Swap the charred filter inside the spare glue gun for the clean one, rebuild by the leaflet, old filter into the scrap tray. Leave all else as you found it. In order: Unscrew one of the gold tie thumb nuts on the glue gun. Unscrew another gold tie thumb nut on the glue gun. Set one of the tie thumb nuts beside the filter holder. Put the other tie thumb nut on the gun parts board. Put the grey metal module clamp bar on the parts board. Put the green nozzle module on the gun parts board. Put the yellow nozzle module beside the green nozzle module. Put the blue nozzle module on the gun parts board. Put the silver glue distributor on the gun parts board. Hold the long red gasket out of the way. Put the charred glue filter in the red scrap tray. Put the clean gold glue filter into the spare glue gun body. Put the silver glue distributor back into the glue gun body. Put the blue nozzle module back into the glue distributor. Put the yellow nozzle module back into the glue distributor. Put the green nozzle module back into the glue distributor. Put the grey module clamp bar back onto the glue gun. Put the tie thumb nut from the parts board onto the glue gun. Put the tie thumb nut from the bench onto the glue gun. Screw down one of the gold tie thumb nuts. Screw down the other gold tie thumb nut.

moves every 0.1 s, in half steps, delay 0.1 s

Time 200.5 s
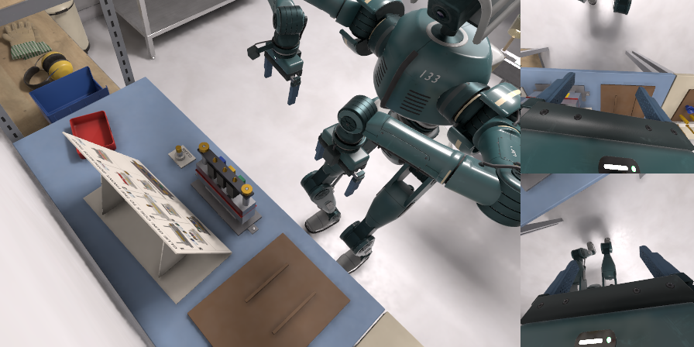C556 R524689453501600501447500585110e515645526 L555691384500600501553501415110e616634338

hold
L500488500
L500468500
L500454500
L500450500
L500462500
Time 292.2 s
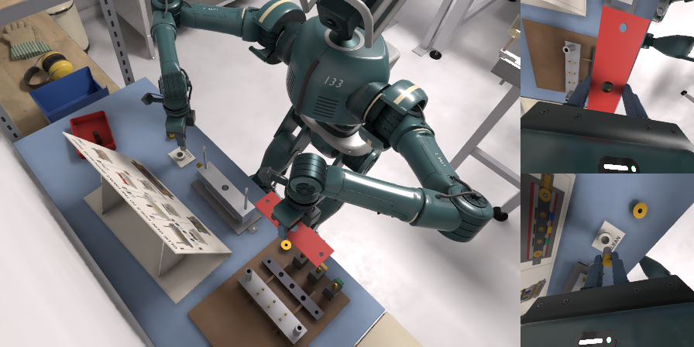C556 R457723430500600499505501600017e441667504 L529694349500600500573500568055e603651338

R598462481
R595466465
R585472445
R570474426501500498500
R552482410
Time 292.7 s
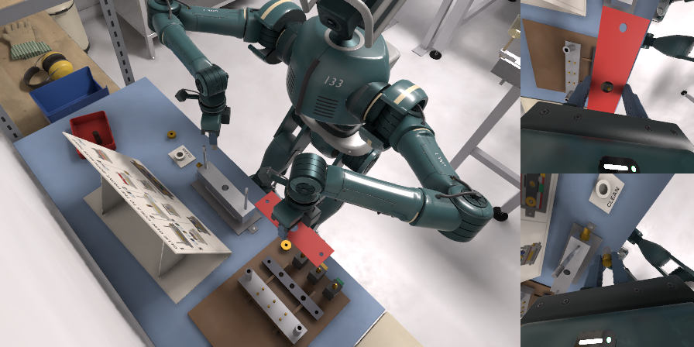C556 R483712421499600500505500600017e443659480 L529694349500600500573500568055e603651338

R534490400
R517500402
R503510413
R496520440
R496526467
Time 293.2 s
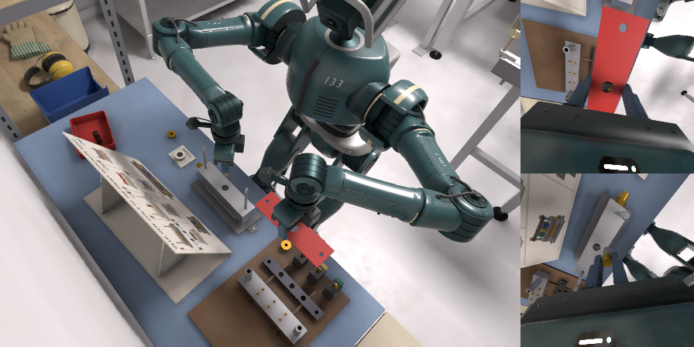C556 R489711398500600501505499600017e450659461 L529694349500600500573500568055e603651338

R495522488
R497516497e500500500
R498508499
hold
hold
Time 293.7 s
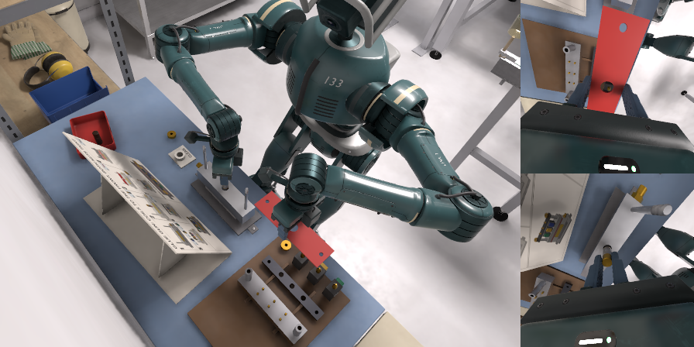C556 R489716393500600500505500600017e452660458 L529694349500600500573500568055e603651338

hold
R500502500
R500506500
R500508500
R500508500
R500510500
R500510500
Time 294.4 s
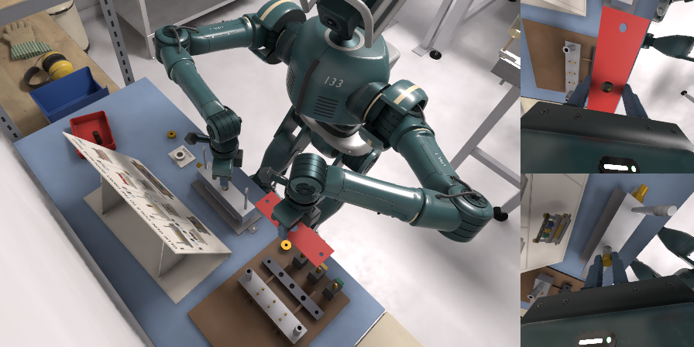C556 R489718393500600500505500600017e451661458 L529694349500600500573500568055e603651338

R500510500
R500510500
hold
hold
hold
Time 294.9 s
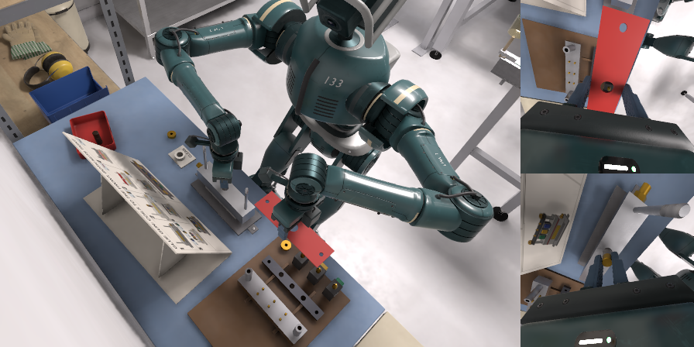C556 R489720393500600500505500600017e451662458 L529694349500600500573500568055e603651338

R500512500
R500524500
R500526500
R500522500
R500518500
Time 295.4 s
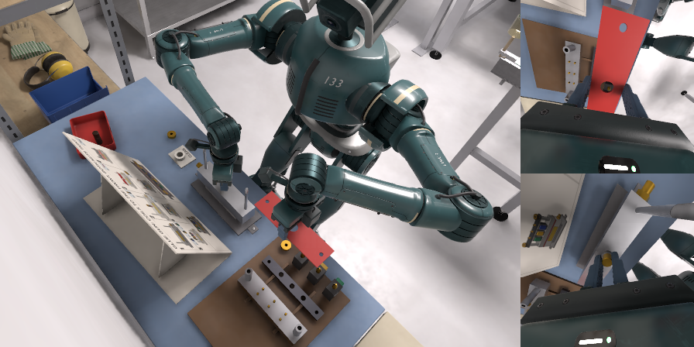C556 R489724393500600500505500600017e451665458 L529694349500600500573500568055e603651338

R500512500
hold
R500502500
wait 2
R500502500500502500510
R500502500500502500508
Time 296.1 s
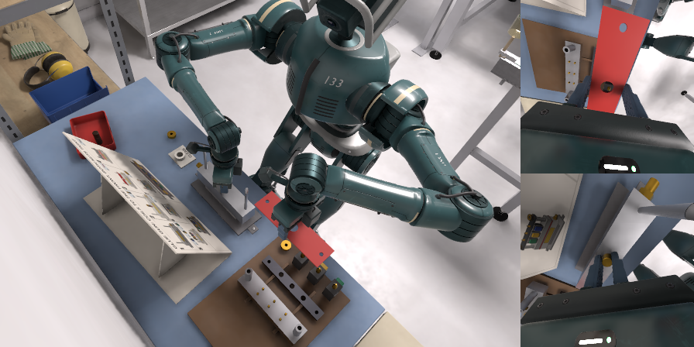C556 R489726393500600500505500600017e451666458 L529694349500600500573500568055e603651338

R500502500500500500500
hold
R500496500500500500511
R500486500
R499464502500496500514
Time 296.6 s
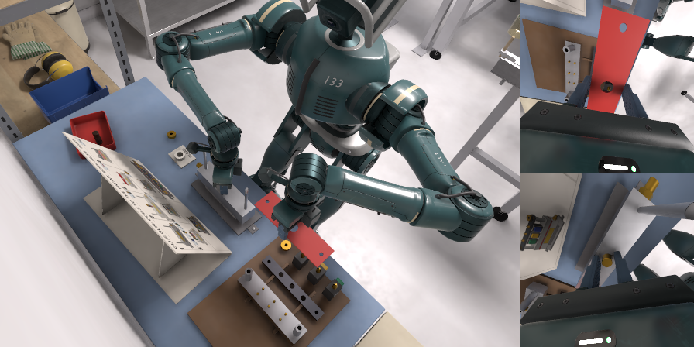C556 R489726393500600500506500600034e451665458 L529694349500600500573500568055e603651338

R496436505500492500500
R492416512500486500500
R485406520500478500500
R475406532500472500500 L491498510
R465412543500468500500 L478496524
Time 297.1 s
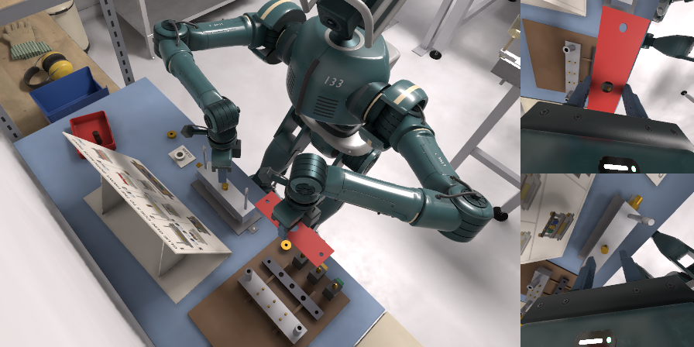C556 R486706397500600500492500600044e450655463 L529694349500600500573500568055e602651338

R456424553500464500500 L459494542
R449434561502460501500 L443492560
R444446570502456501500e484470577 L431490570
R438456575502454501500e485474587 L428492574
R438464577502452501500e490478591 L429494576
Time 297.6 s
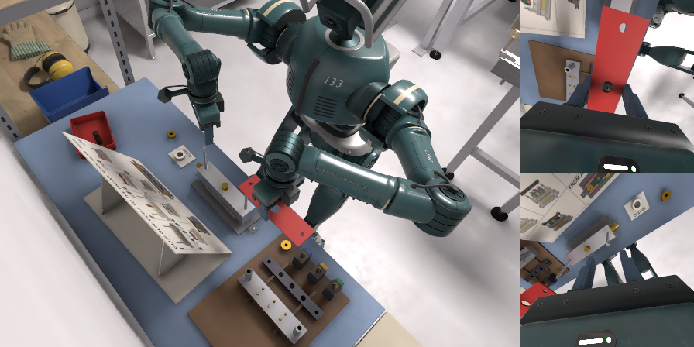C556 R475688411500600500460500592044e446649478 L517692361500600500573500568055e588647339

R435472578502452501500e494488592 L429498576
R435480578500450500500e495504589 L429500576
R438488577502448501500e500504586 L428504576
R448494563501452503500e503504568 L431510570
R466498542501460503500 L442520563
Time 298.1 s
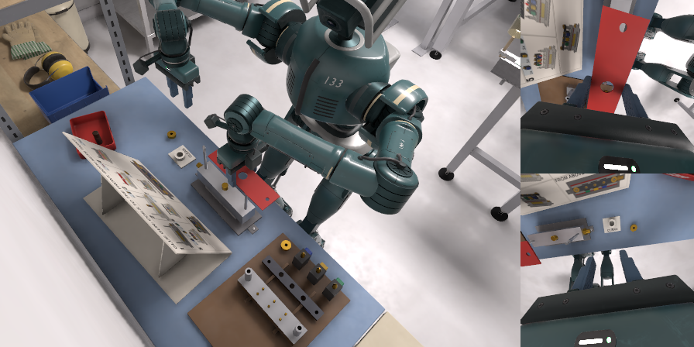C556 R456681434500600500420500560044e444648507 L496692385501600500573499568055e560642350

R480500523502472501500 L458528545
L476530524
L491524508e491504503
L497518501
L500510500
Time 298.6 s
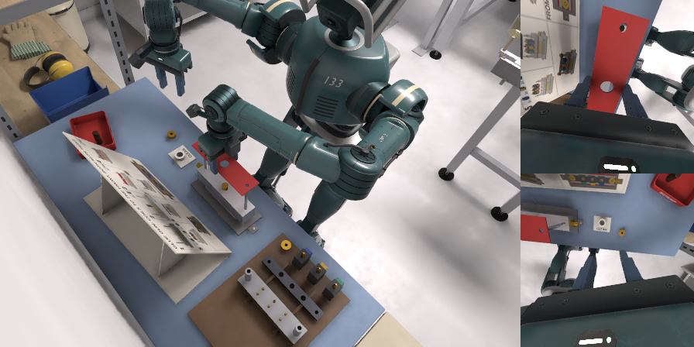C556 R452681439500600500411500546044e444649509 L488698393501600500573499568055e552644354

hold
hold
hold
L500500500
L500504500
L500508500
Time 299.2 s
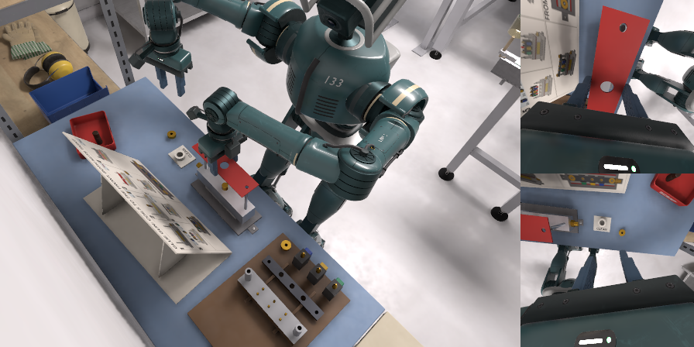C556 R452681439500600500411500546044e444649509 L488700393500600500573500568055e552644354

L500510500
L500510500
L500510500
L500512500
L500512500
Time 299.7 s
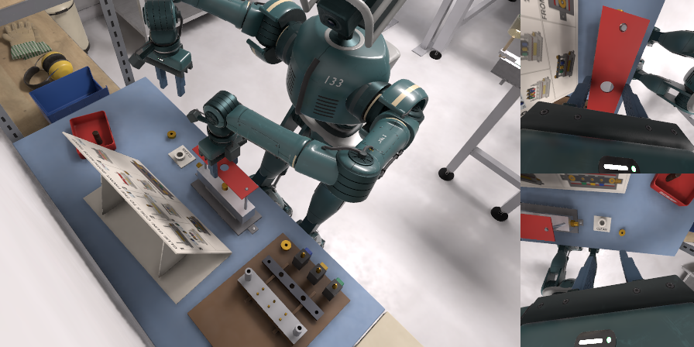C556 R452681438500600500411500546044e444649509 L488702393500600500573500568055e552645354

L500512500
L500510500
L500510500
L502512501
L502512501
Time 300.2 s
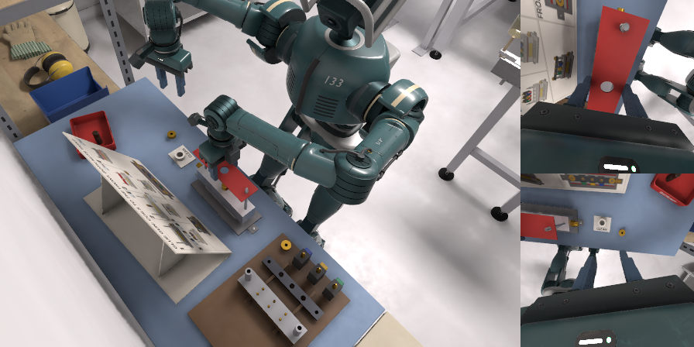C556 R452681438500600500411500546044e444649509 L488706393500600500573500568055e552647353

L500510500
L500508500
hold
hold
hold
L500520500
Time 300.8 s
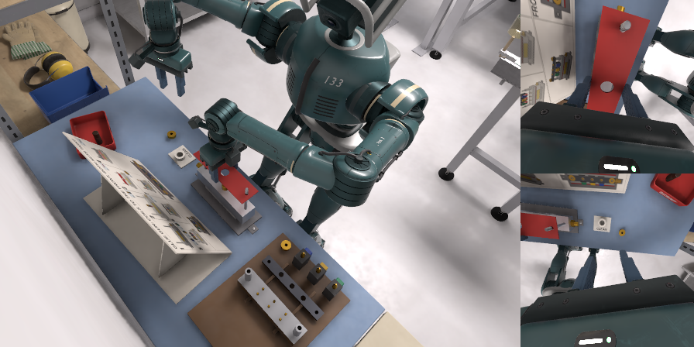C556 R452681438500600500411500546044e444649509 L488708393500600500573500568055e552648353

L500542500
L500556500
L500558500
L500554500
L500548500
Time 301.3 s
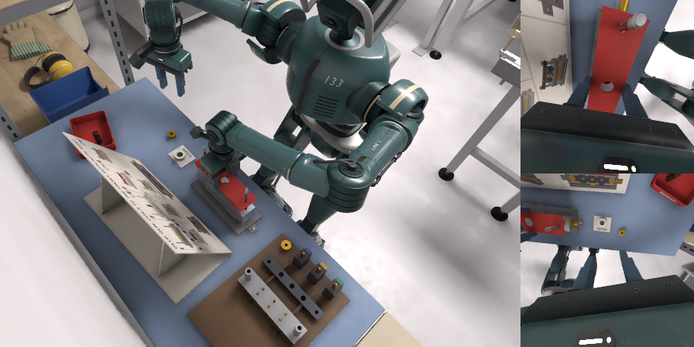C556 R452681438500600500411500546044e444649509 L488719393500600500573499568055e550654352

L500534500
L500520500499500502500
L500510500
hold
hold
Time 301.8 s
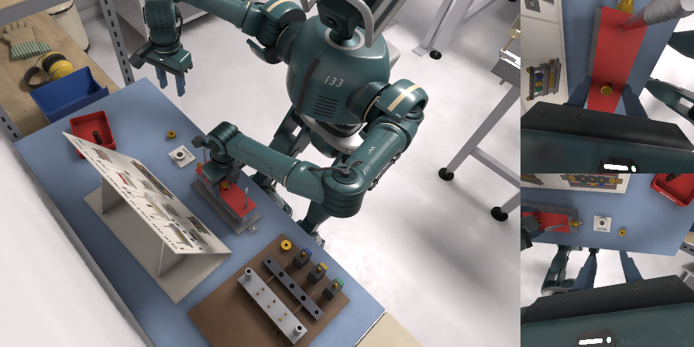C556 R452681438500600500411500546044e444649509 L488727393500600500573500568055e549657352

L500500500
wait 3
L500500500500500500510
L500500500500500500508
hold
hold
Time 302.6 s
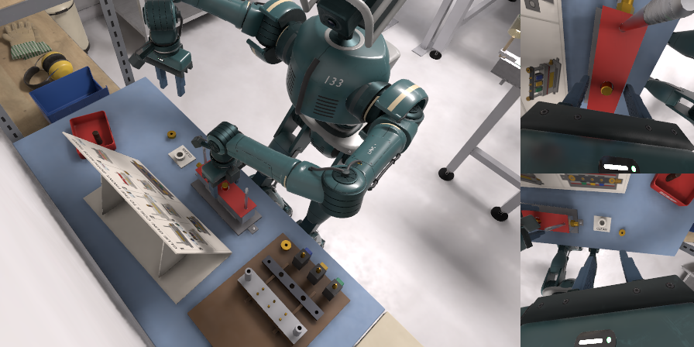C556 R452681438500600500411500546044e444649509 L488727393500600500573500568063e549658352

L500500500500500500509
L500496500
L501490498
L510470488500500500490
L524448476
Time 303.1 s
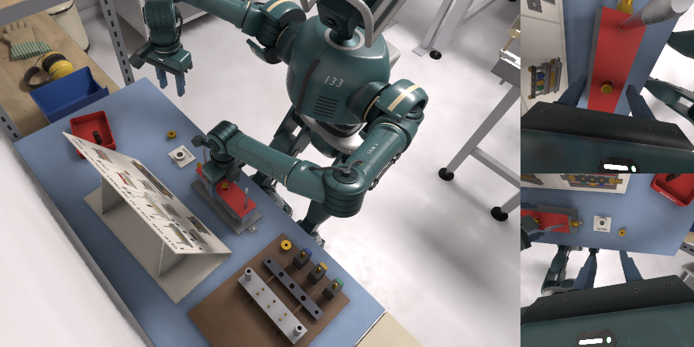C556 R452681439500600500411500546044e444649509 L488725393500600500573500568072e550657352

L542444455
L557454434
L564466420
L563476413501500498500
L561484408
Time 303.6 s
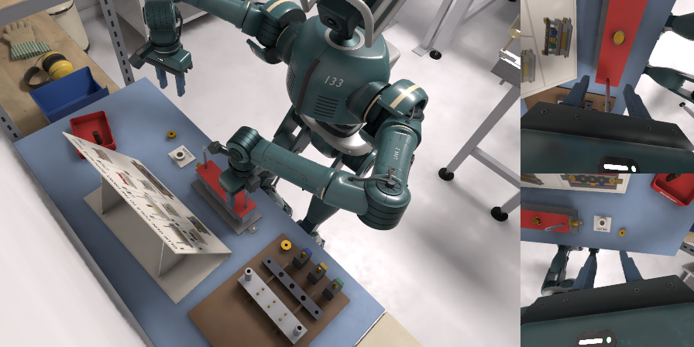C556 R452681438500600500411500546044e444649509 L502713377499600500573501568062e567652343

L555490406e583504478
L548496402e572504485
L541500398
L535506396
L530510394
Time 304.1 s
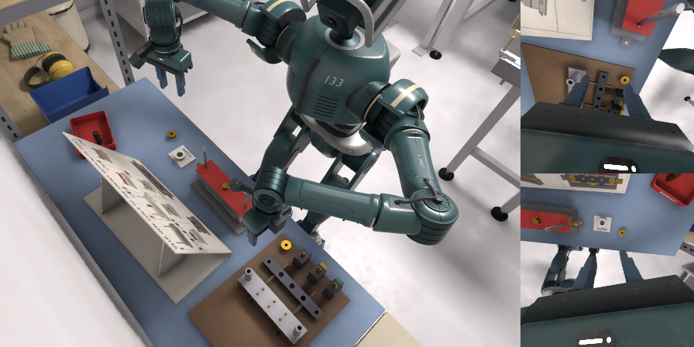C556 R452681439500600500411500546044e444649509 L515711350500600500573500568062e588654337

L523514394
L519520395501500498500
L512530403
L506540416
L501540446
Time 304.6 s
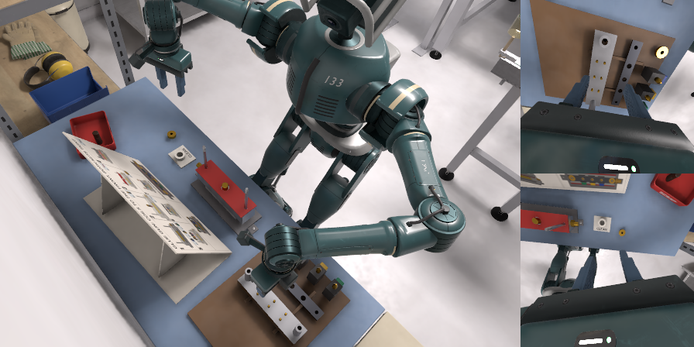C556 R452681438500600500411500546044e444649509 L520718319500600501573499568062e593660336

L499536477
L498528493
L499518497e502502501
L499508502e502498501
L499502502e502498501
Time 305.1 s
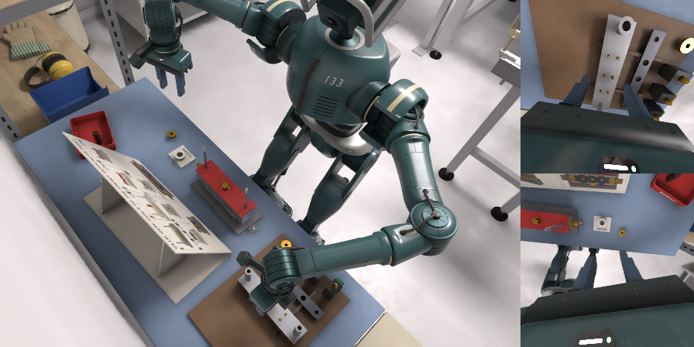C556 R452681438500600500411500546044e444649509 L520724316500600500573500568062e592663336

Le502498501
hold
hold
L499516502
L501538503
L503554503
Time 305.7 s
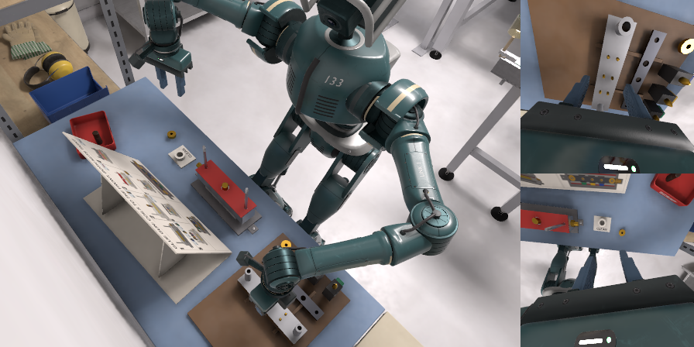C556 R452681439500600500411500546044e444649509 L520726316500600500573500568062e592663336

L501558503
L500546500
L500532500500500500473
L502518501
L500508500
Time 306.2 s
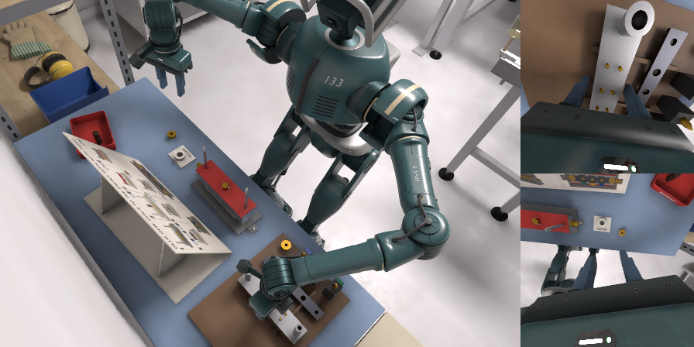C556 R452681438500600500411500546044e444649509 L520739317501600500573499568053e591668335

hold
hold
L500488500
L499470502
L496436507
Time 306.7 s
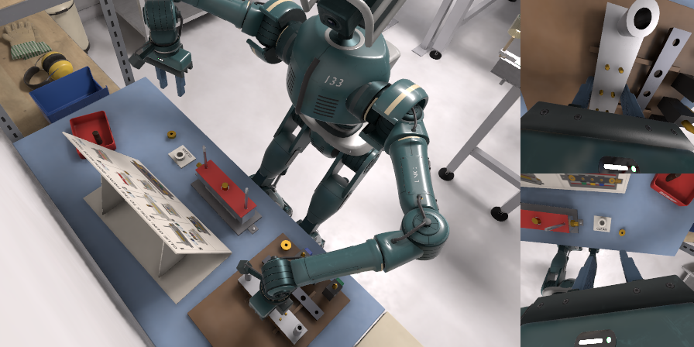C556 R452681438500600500411500546044e444649509 L520738317501600501573499568046e592668335

L491412516
L483400532e501458504
L478402550e494454506
L472412562e485458508
L469422572500500500500e479466508
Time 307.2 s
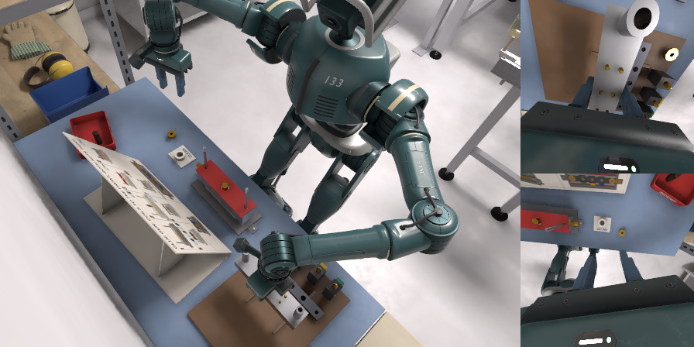C556 R452681438500600500411500546044e444649509 L517716325500600500573499568046e590657336

L464430579e472466510
L463438583e465466512
L462444586e462468513
L461450588e457468516
L461456590499500502500e454470519
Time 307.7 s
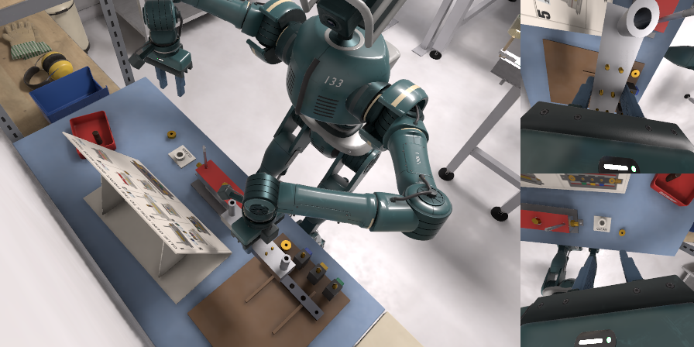C556 R452681438500600500411500546044e444649509 L508701345501600500573499568046e583650339

L460460592e448472523
L460464592e445472527
L459470594e440474531
L459478596e438476535
L459484596e437480539
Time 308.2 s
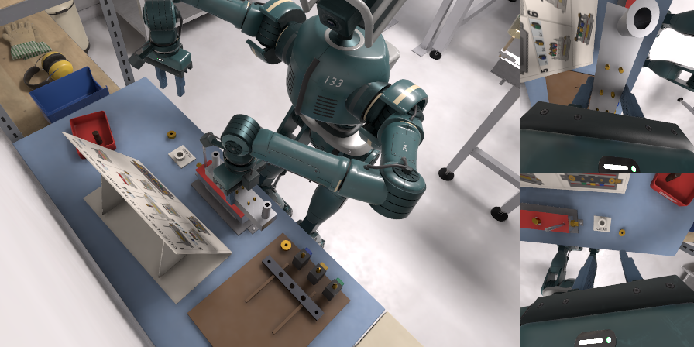C556 R452681438500600500411500546044e444649509 L497691371500600500573500568046e568643346

L461496588e440488537
L467508578e447496534
L480518550e465500523
L490522524
L498520508
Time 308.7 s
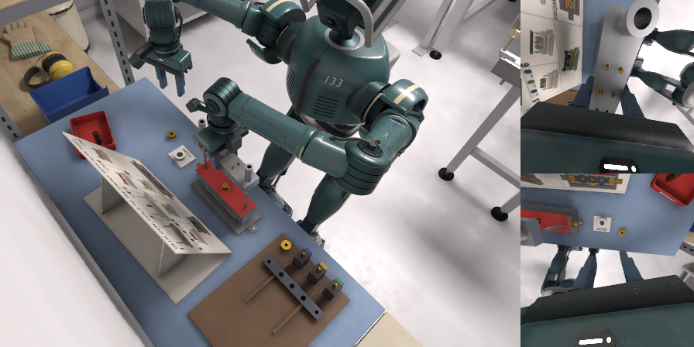C556 R452681439500600500411500546044e444649509 L488693393500600500573500568046e553641355

L500512500
L501502498
hold
hold
L500498500
hold
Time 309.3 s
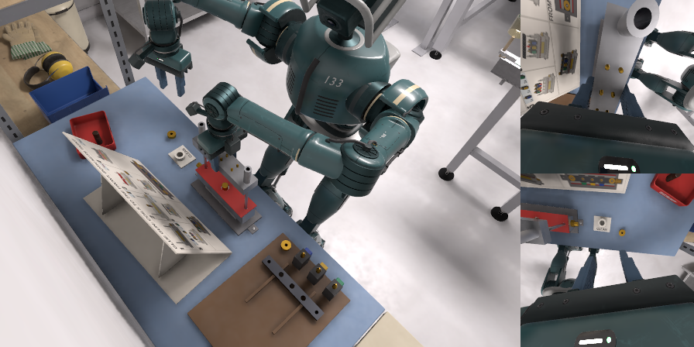C556 R452681438500600500411500546044e444649509 L488696393500600500573500568046e553642355

L500500500
L500504500
L502506501
L502506501
L500506500
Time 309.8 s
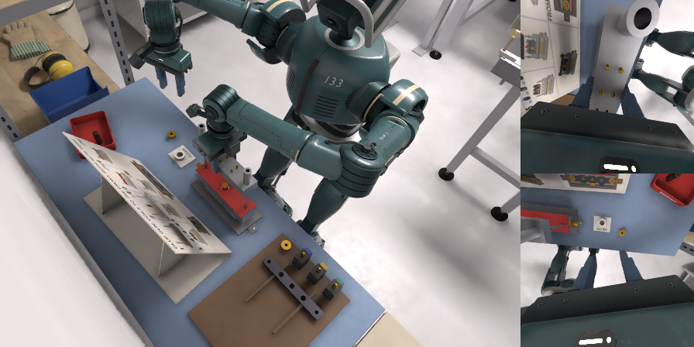C556 R452681438500600500411500546044e444649509 L488698393500600500573500568046e553643354

L500506500
L499506502
L500508500
L500506500
L500506500
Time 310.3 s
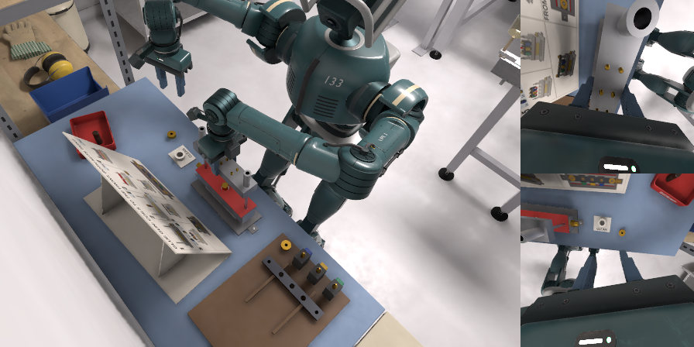C556 R452681438500600500411500546044e444649509 L488701393500600500573500568046e552644354

L500506500
L500506500
L500506500
L500506500
L500506500
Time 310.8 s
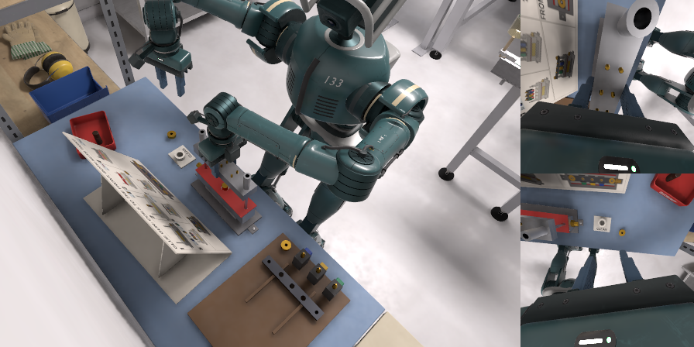C556 R452681438500600500411500546044e444649509 L488703393500600501573500568046e552645354

L500508500
L500496500
hold
hold
hold
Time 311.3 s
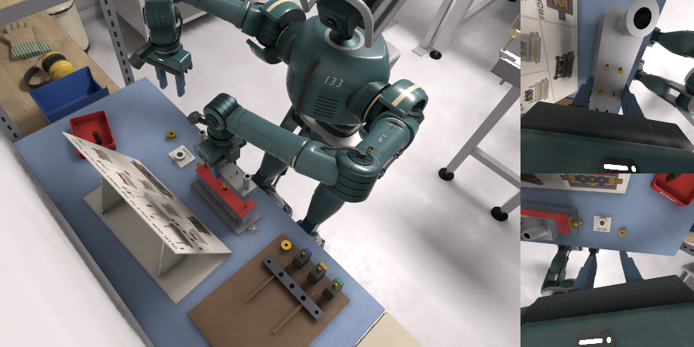C556 R452681438500600500411500546044e444649509 L488704393500600500573500568046e552645354

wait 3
L502494501
L502492501
L502494501
L501500503
L499506502
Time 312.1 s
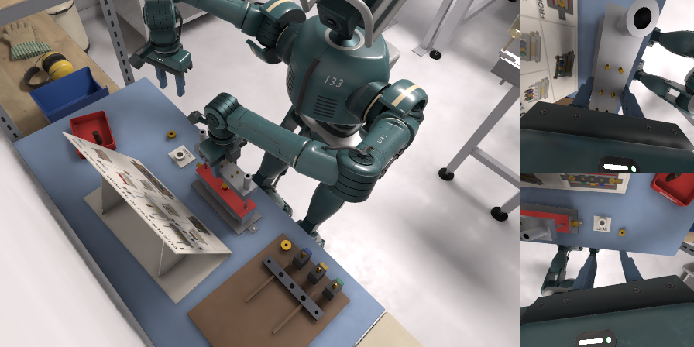C556 R452681438500600500411500546044e444649509 L488704393500600500573500568046e552645354

L500508500
L500504500
hold
hold
L500516500
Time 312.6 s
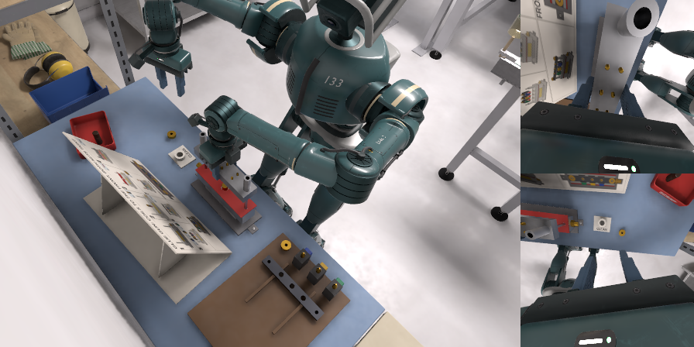C556 R452681438500600500411500546044e444649509 L488706393500600500573500568046e552646353

L500536500
L502550501
L500552500
L500548500
L502540501
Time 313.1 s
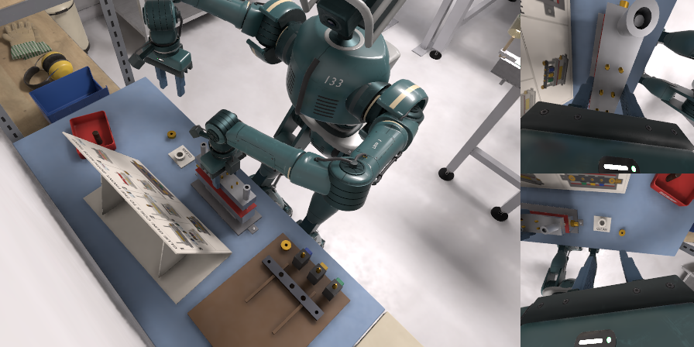C556 R452681438500600500411500546044e444649509 L488718393500600501573499568046e551651352

L502528501
L500516500
L500504500498500499500
L500498500
hold
hold
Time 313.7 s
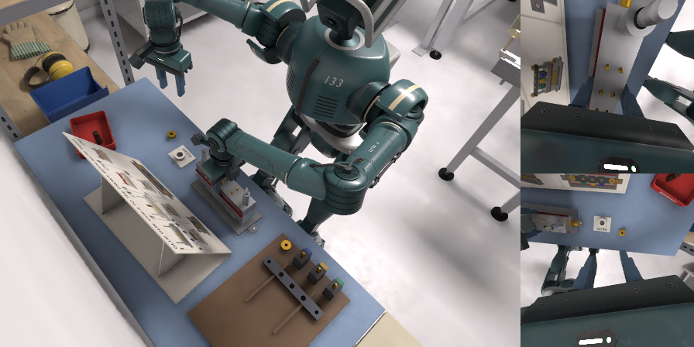C556 R452681438500600500411500546044e444649509 L488724393500600500573500568046e550655352

L500502500498500499510
L500502500498500499507
hold
L502500501500500500500
L502492501500500500509
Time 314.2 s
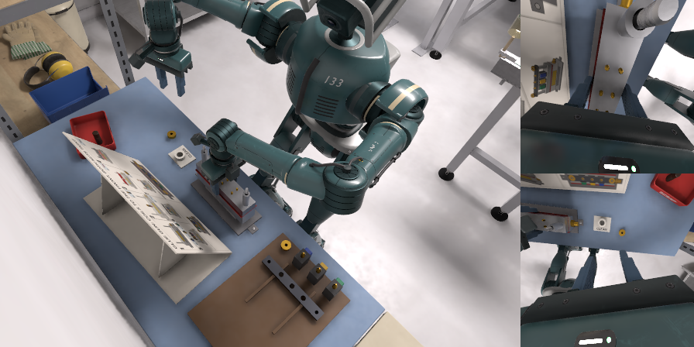C556 R452681438500600500411500546044e444649509 L488724393500600500573500568053e550655352

L501478498
L501454496
L506424496
L516408488
L531406474e543452491
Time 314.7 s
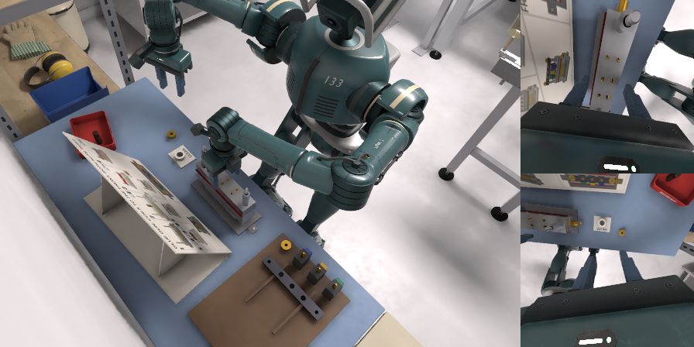C556 R452681438500600500411500546044e444649509 L489711392500600500573500568062e552650352

L549418459e561458480
L563438447e577476470
L575464436e587494463
L581488431e594506463
L583506430e597518466
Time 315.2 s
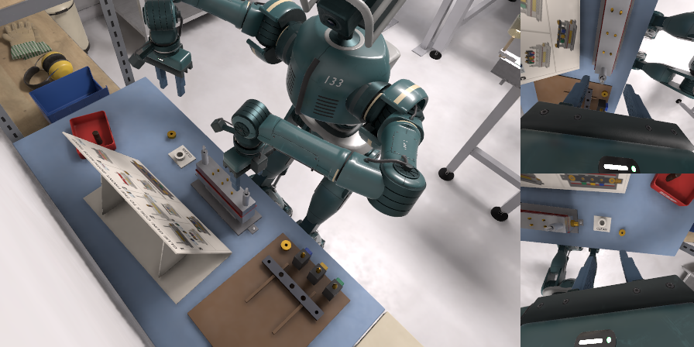C556 R452681438500600500411500546044e444649509 L505695379499600500573501568062e570642345

L583520430e597526472
L581532431e595534478
L578540435501500498500e593536486
L575548438
L572554439
